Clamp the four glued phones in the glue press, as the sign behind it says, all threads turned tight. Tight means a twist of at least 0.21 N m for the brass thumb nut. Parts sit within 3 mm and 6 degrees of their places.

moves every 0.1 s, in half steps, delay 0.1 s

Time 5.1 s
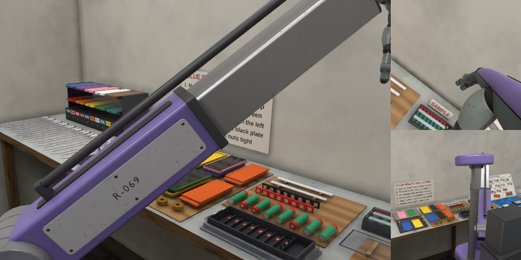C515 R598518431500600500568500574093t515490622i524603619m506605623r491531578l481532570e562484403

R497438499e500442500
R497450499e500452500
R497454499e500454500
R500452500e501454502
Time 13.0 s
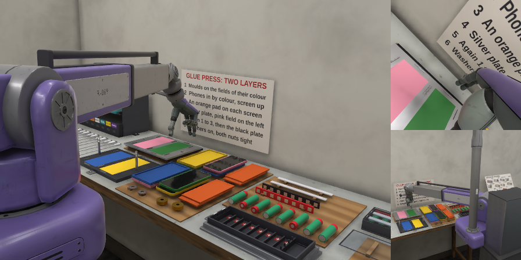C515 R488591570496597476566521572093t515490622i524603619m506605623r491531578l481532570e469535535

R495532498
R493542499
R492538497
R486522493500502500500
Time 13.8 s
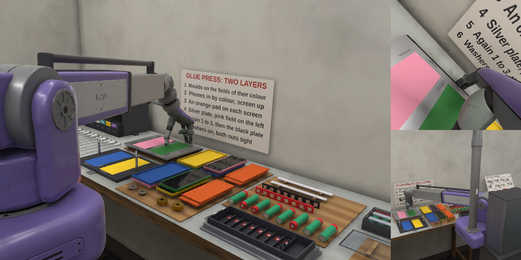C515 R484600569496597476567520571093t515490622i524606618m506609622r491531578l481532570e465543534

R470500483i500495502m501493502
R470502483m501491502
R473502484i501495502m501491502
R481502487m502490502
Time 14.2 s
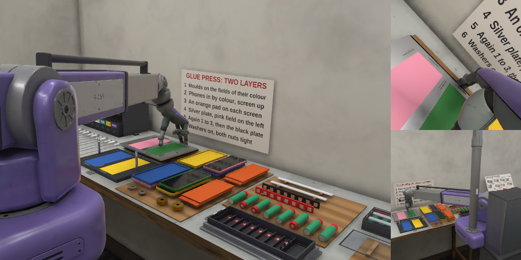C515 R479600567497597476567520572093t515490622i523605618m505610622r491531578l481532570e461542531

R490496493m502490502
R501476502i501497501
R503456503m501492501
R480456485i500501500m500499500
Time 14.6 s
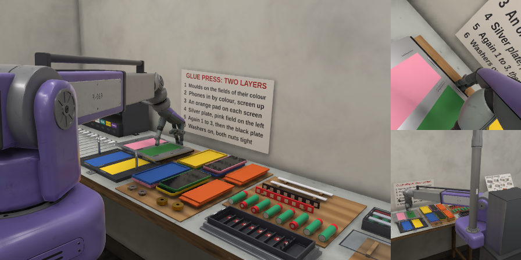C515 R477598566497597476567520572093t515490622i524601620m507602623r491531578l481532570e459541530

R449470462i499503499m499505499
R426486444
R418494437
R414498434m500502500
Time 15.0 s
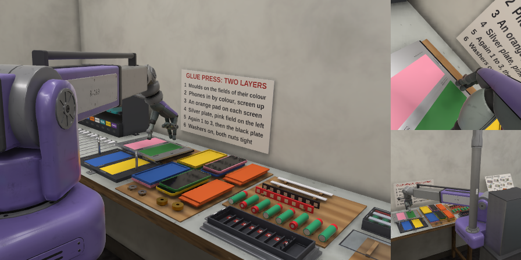C515 R468592560496597476567520572093t515490622i524603619m507603623r491531578l481532570e452536525

R412500433
R412500435
R412498435
R412498435
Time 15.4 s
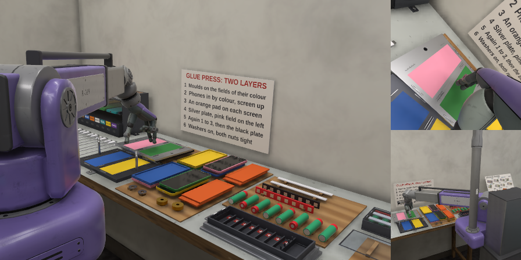C515 R451593547497597476567520572093t515490622i523603619m506605623r491531578l481532570e436536512

R419498439
R448498458
hold
hold
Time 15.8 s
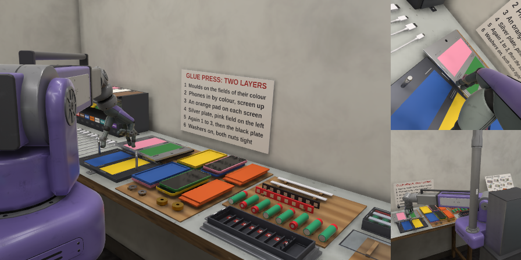C515 R435593536497597476567520572093t515490622i523603619m506605623r491531578l481532570e423536500

hold
hold
hold
R500500500
hold
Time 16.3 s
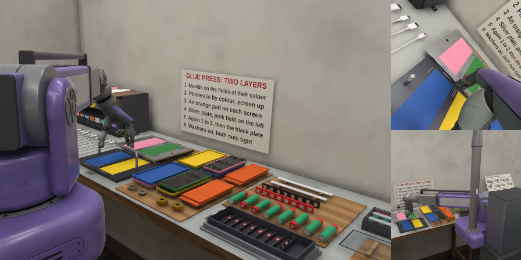C515 R435592536496597475567521571093t515490622i523603619m506605623r491531578l481532570e423536500

hold
hold
R505516496500498500500
R508530494
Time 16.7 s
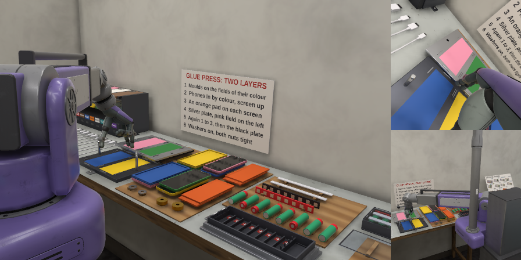C515 R435593536496597475567521572093t515490622i523603619m506605623r491531578l481532570e423536501

R506526495
R507510501
R527500525
R550498550
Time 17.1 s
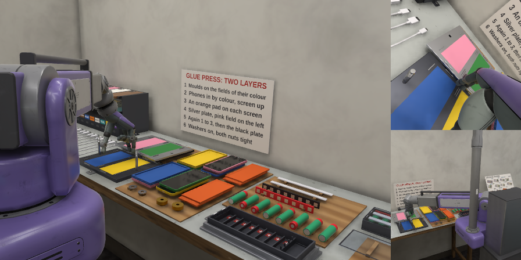C515 R437597536496597475566521572093t515490622i523603619m506605623r491531578l481532570e424540500

R563498565
R568498570m500508499
R568500570m500510498
R564500567m500512498
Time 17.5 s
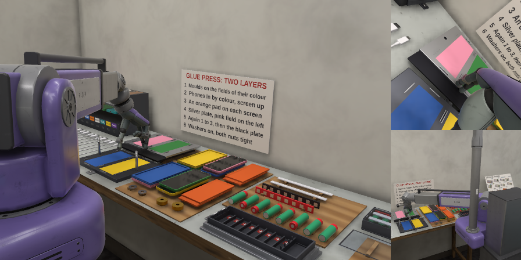C515 R449597549496597475566521572093t515490622i523603619m506598624r491531578l481532570e434540512

R552500551m500513497
R535500532m500513497
R516498515m500511497
R503498503m500512497
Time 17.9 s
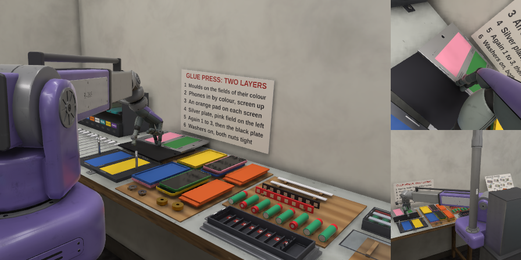C515 R457597558496597475566521572093t515490622i523603619m507601623r491531578l481532570e442540523

R493494490
R486490480m499513497
R479486474
R477486473m500502500
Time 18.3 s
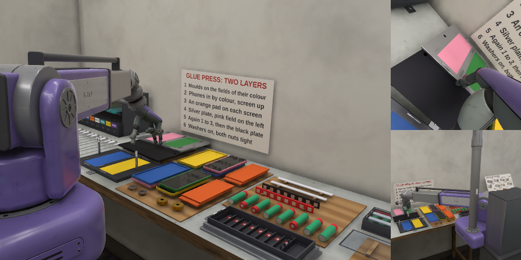C515 R456596556497597475566521572093t515490622i523603619m506614620r491531578l481532570e441539522

R484490481m500497501
Rm500492502
Rm500492502
Rm500494502
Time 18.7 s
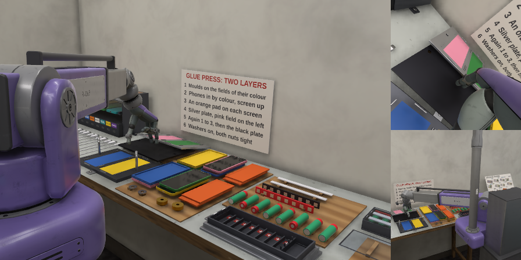C515 R453595554497597475566521572093t515490622i523603619m506609622r491531578l481532570e439538518

hold
R488494484
R466490461
R446492437
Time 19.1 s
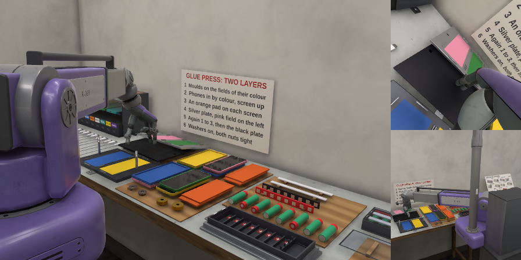C515 R452595552496597475566521572093t515490622i523603619m506605623r491531578l481532570e438538517

R437500426
R446512437
R466524461
R489526485
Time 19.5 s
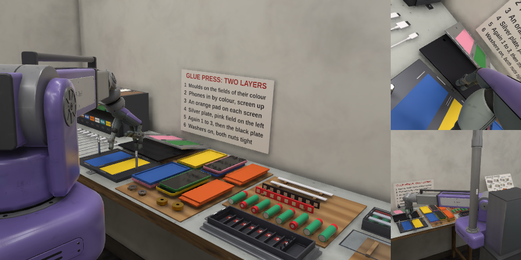C515 R441596539497597476566520572093t515490622i523603619m506605623r491531578l481532570e429538505

R506516504
R515504513
R517498517
R513498514
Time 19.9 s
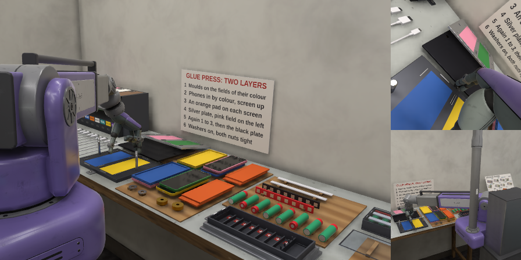C515 R441599540497597475566521572093t515490622i523603619m506601624r491531578l481532570e428541504

Rm501507498
R501488497m501511498
R493472490m501513497
R491468486m500508498
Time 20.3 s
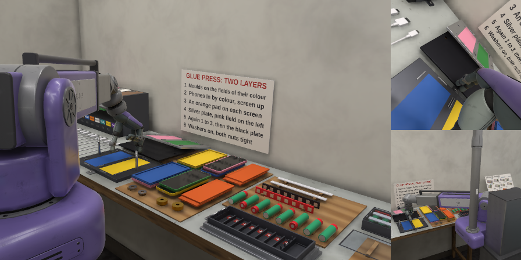C515 R442598541496597475566521572093t515490622i523603619m507604623r491531578l481532570e429541506

R493480490m499500500
Rm500497501
Rm500497501
hold
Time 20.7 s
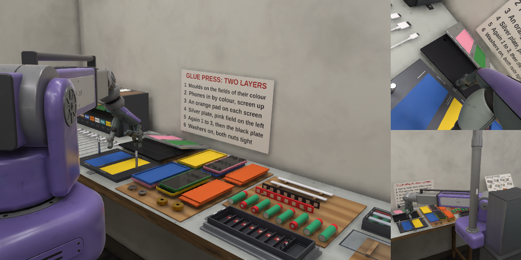C515 R441594540497597475566521572093t515490622i523603619m506606623r491531578l481532570e428537504

R501502497
R497516493
R494528492
R500524500
R510510508
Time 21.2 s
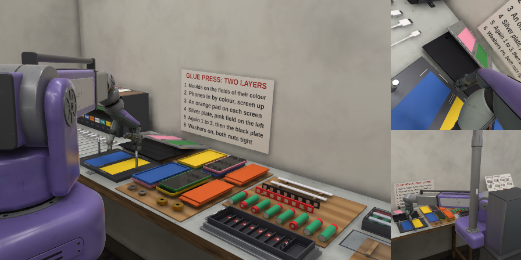C515 R440597539496597475566521572093t515490622i523603619m506605623r491531578l481532570e428540504

R516500515
R516498515
R511498510m500505499
R506494504m500509499
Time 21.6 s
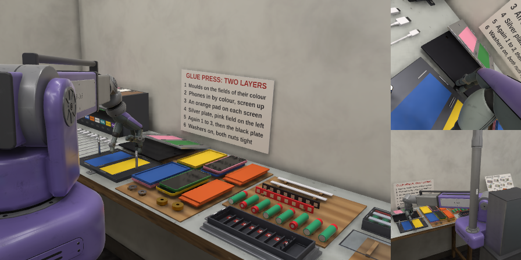C515 R442599541496597475566521572093t515490622i523603619m506598624r491531578l481532570e429541506

R497480495m500512498
R491468486m500513498
R491472486m500505499
Rm500498500
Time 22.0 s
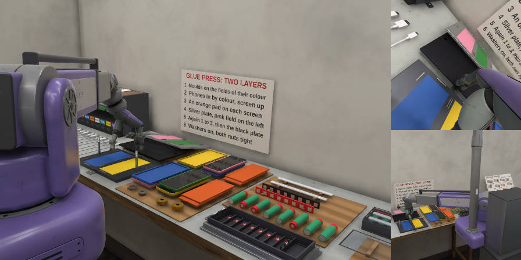C515 R442596541496597475566521572093t515490622i523603619m506608623r491531578l481532570e429539506

hold
hold
R508472490501494502500t500504500i500497501m500495500
R518450481501484502500t500505500i500496501m500494500
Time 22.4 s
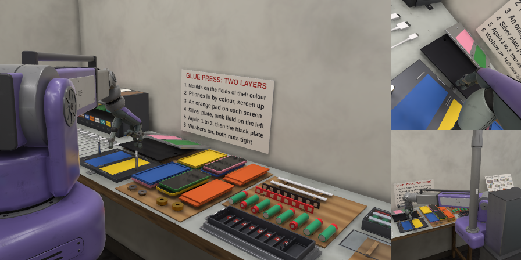C515 R441594540496597475566521572093t515490622i523603619m506606622r491531578l481532570e429537505

R526454470503474501500t500505500i500496501m500494500
R529478467503464501500i501500500m500497501
R531494463504460500500t500513501i500496501m500493501r500499497l501499498
R533500462504460500500t500501500i500501500m500499500r500501500l501500500
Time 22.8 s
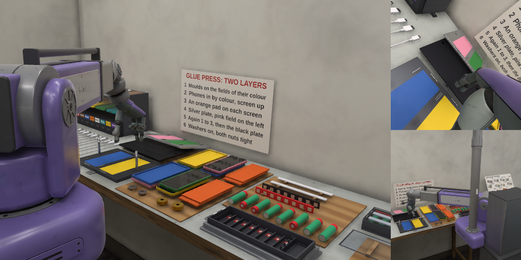C515 R446587536500597476553520582089t515496622i524600620m506600623r491531578l481532570e434531497

R534500460503460503500t500498499i500500501r500500501
R536500459503460503500t500496500i500503499m500502500r500500501
R536500459503460501500t500497500i500499501m500501500
R534500460504460500500m500501500
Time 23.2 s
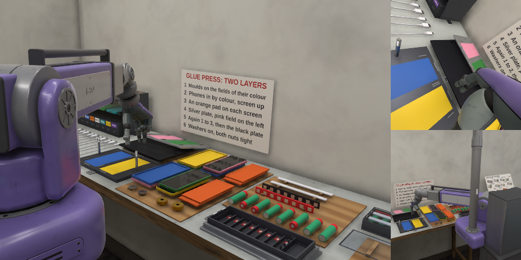C515 R453587528505598480527518594087t515498622i524600620m506598623r491531578l482532570e444532486

R534500460504460500500
R536502459503460501500
R536502459503460501500
R534500460503460503500
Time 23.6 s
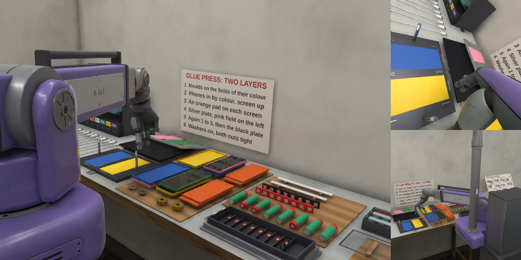C515 R460588521510598484500516599087t515496622i524599621m506599623r491531578l482532570e454532476

R534500460503458503500
R536502459503458501500
R536502459503460501500
R536500459503460501500
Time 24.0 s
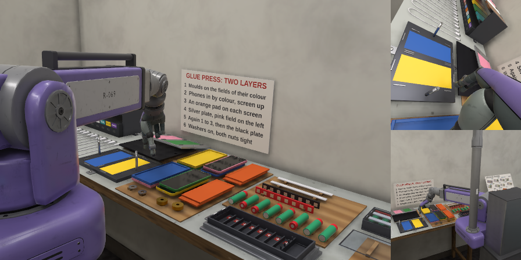C515 R467588513513599490472513595088t515496622i524599621m506599623r491531578l482532570e465533469

R536500459503460501500
R536502459503460501500
R534504460503458501500
R533506462503460501500
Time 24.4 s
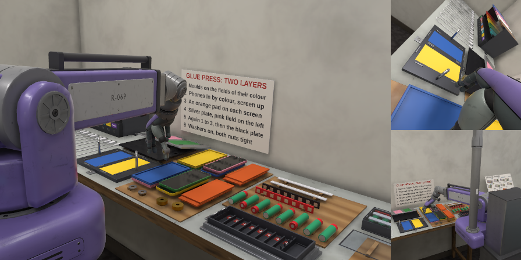C515 R474589505514599496446511584088t515496622i524599621m506599623r491531578l482532570e475534463

R529524467503468501500
R521540475501478502500
R513532485500488500500
R506512493
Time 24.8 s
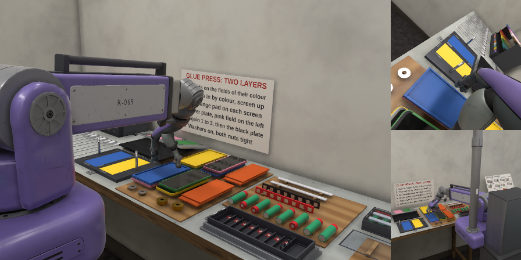C515 R479594499513599501429509569088t515496622i524599621m506599623r491531578l482532570e483538460

hold
R501498497500500500500
hold
hold
R500510500
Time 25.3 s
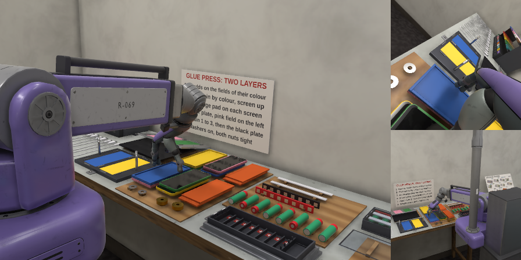C515 R480595498513599501427509568088t515496622i524599621m506599623r491531578l482532570e484540460

R498520501
R499516498
R499504498
R492498506
